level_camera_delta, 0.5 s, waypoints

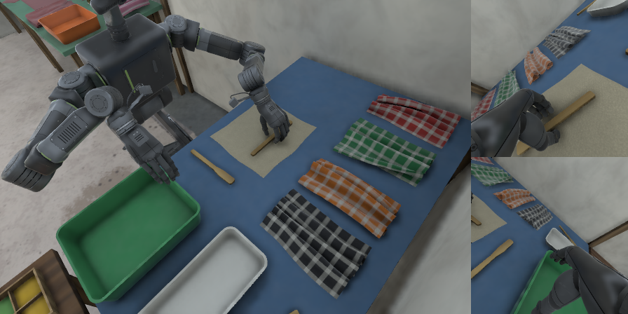R -281 575 441, 0 100 0, 75 0 -67, 96, tips 15 -12 123, 21 106 124, 4 106 125, -13 107 122, -28 104 102. L 49 722 648, 0 100 0, -66 0 75, 35, tips 15 -22 125, 21 -71 126, 4 -71 125, -12 -72 122, -27 -74 109. Base. Camera 740, -9 79 61, 99 12 0

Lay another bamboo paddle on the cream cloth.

R500500500500500500500 L504464505500500500501t500500500i500501500m500501500r500500500l500501500
